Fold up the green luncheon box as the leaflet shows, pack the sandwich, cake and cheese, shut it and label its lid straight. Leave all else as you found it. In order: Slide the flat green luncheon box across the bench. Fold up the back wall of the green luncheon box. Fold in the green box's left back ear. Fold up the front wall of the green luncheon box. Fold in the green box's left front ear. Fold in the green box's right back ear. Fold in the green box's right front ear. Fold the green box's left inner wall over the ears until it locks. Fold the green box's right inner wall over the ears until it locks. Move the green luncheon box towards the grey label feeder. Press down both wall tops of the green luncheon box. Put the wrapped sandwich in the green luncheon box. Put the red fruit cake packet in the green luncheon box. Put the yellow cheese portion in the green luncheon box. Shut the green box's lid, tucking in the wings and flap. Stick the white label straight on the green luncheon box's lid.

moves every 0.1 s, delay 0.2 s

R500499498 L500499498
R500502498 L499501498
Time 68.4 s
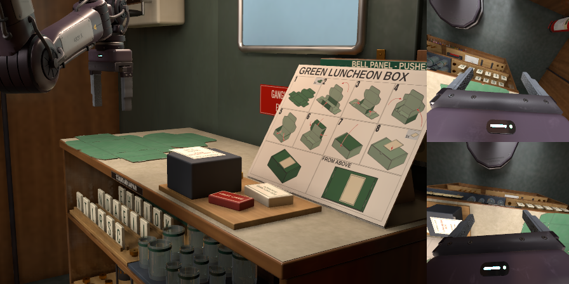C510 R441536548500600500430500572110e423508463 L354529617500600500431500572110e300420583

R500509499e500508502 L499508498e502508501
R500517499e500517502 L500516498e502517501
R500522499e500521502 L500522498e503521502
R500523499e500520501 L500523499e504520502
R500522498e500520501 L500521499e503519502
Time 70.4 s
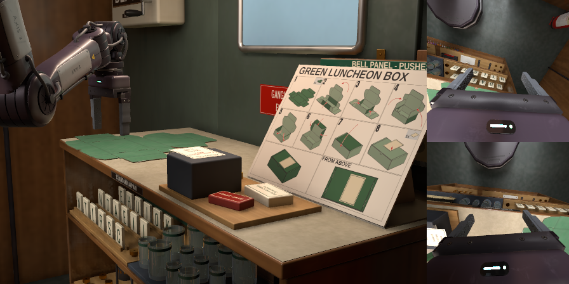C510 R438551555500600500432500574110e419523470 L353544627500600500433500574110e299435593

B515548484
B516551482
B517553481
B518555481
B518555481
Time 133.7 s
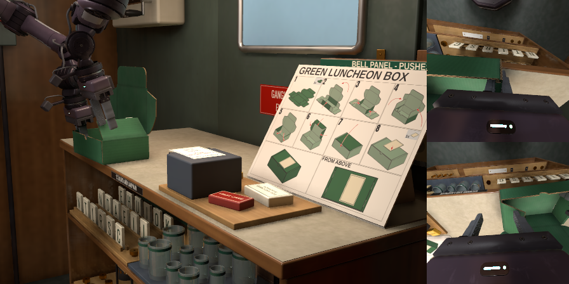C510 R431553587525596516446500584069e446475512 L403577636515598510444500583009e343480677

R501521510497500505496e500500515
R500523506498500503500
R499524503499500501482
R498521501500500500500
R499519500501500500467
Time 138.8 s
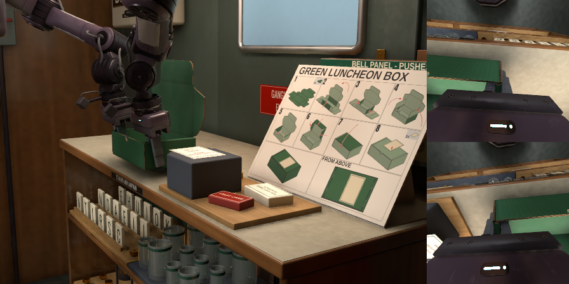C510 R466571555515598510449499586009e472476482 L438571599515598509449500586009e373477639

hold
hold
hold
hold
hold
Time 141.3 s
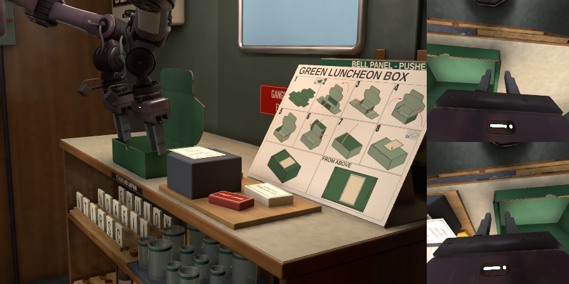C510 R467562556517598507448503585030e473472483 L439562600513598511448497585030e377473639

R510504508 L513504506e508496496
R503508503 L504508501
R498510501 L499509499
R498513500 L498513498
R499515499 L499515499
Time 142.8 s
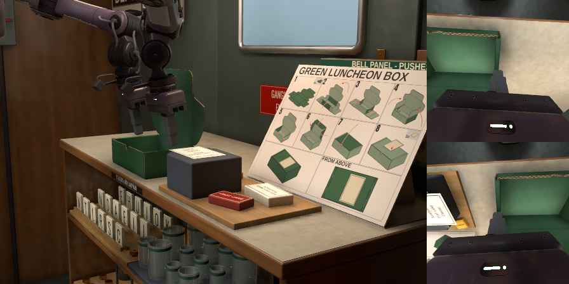C510 R476558559516599506443504582000e473470484 L448559607516598510454498589005e378469639

R524483456499474501517 L483492525496528488510
R531490459499474501500 L489493526496527489500
R536496461499474501521 L495493525497527489506e464490505
R537499462499474501500 L502491522497527489500
R536499462499474501535 L507489519497527489506
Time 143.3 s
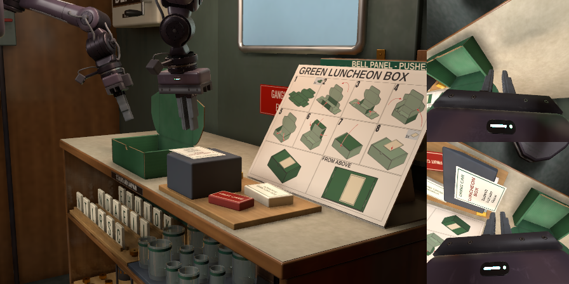C510 R488546537510599511412504548008e472460458 L439553621536593491502509600018e347463650

R536499462499474500500 L512487517496528489500
R535499462499474500519 L517487515496528489506
R535499463498474501500e500493502 L522487513497526489500
R534499464498476501510e504493508 L523487512497525489504
R531499467499478500500e505495509 L523487511497524490500
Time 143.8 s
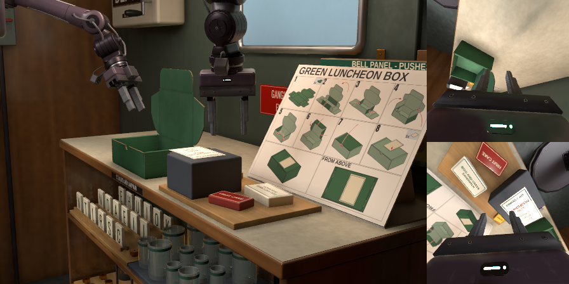C510 R509546516503599513400503500058e468457448 L444547632543582463553510584036e344460651

R527499470499480500505 L519489509497521491500
R520498478499484500500 L514489506498515493500
R511499486500490500500 L508493504499510496500
R504499493500495499500 L502496502500505498500
L499499500500501499503
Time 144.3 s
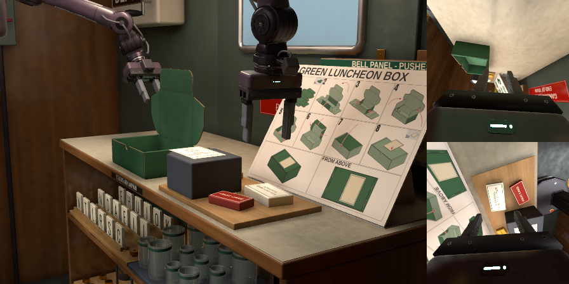C510 R526546500496599510407500462073e470454451 L456541637537573442583501556040e363458648

hold
L498500500
hold
hold
hold
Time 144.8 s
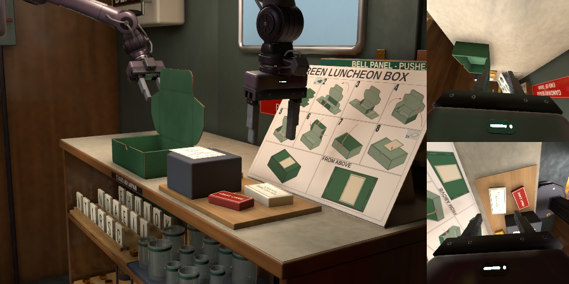C510 R527546498496599510409501458073e470454452 L457540638536572440586500552043e366458647

hold
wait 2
R498499500 L498499500
L498498500
R498499499
hold
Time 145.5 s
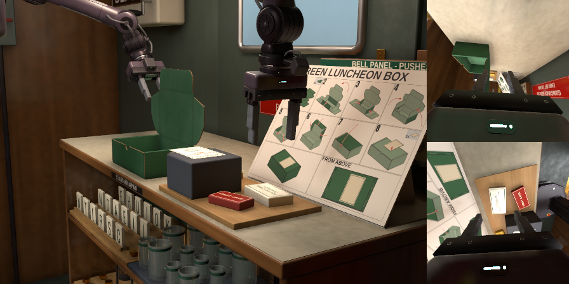C510 R527546498496599510409501458073e470454452 L457540638536572440586500552043e365458647

R498499500
hold
R498511501
R497533503500501500500
R496549504
R496552505499501500500
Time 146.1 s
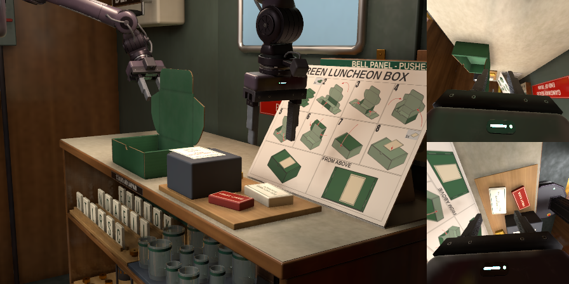C510 R527546498497599510409501458073e470455452 L457540638536572441586500552043e365458647

R496545504
R496533503500500500500
R497520501
hold
hold
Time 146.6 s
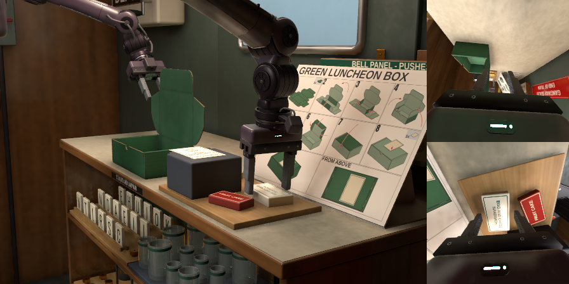C510 R526573501496599509409500459073e471466461 L457540638536572441586500552043e365458647

hold
R499499500500500500497
hold
hold
R498499500500500500497
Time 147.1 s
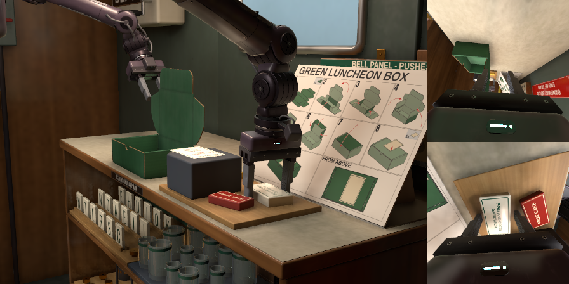C510 R525575501496599510409500459073e471467462 L457540638536572441586500552043e365458647

hold
R498499500500500500497
hold
R498499499500500499497
hold
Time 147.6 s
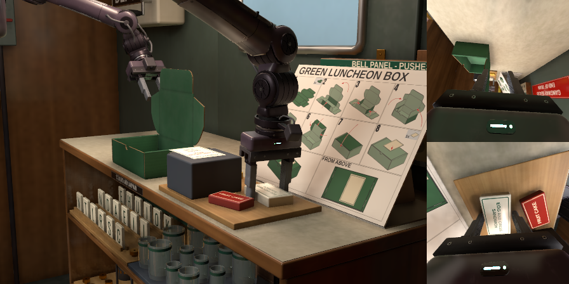C510 R525575501496599510409500459064e472467462 L457540638536572441586500552043e365458647

R499499499500500500497
R499499500
R498499500500500500497
hold
R499499500500500500497
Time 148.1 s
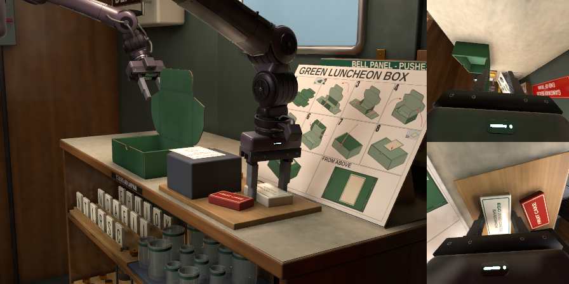C510 R525575501496599509409500459058e471467462 L457540638536572441586500552043e365458647

hold
hold
R498495500
R498489500
R499475499
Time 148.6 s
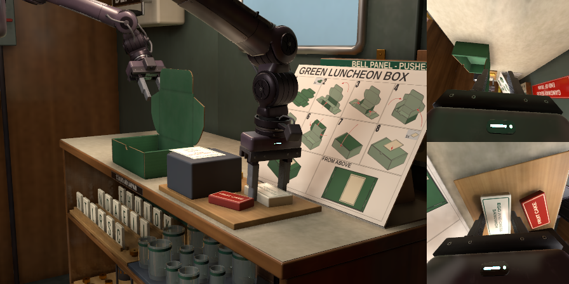C510 R525575501496599509409500459055e472468462 L457540638536572441586500552043e365458647

R498457499e501478490
R496447501500501500500e500475488
R493446504500503500500e497477488
R483457511500507500500
R469475522500512500500
